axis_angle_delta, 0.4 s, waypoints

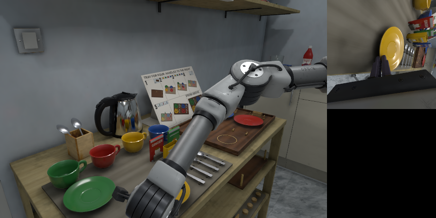R 417 552 32, 58 -41 -70, 58 -39 71, 5. Base. Camera 30 752 461, 83 -44 -34, -47 -88 -1

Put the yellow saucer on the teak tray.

position: -0.5 -0.9 6.0; rotation: 0.07 0.02 -1.00 5.3; gripper: 0.4
base: 0.0 0.0 0.0
